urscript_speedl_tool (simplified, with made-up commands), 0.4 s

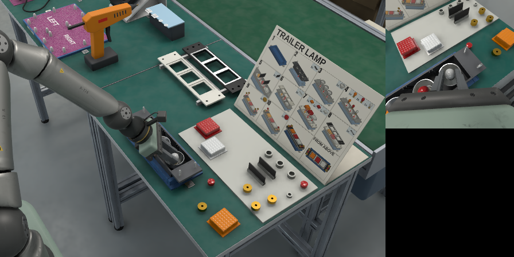R -50 1033 932, 63 77 6, 9 0 -100, 26. Base. Camera 1089, 1 70 71, 100 -1 0

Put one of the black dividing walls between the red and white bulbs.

speedl(in_tool([0.022, -0.001, -0.026, 0.00, 0.00, 0.00]), a=5)
rq_move(194)
set_base([0.000, 0.000, 0.000])
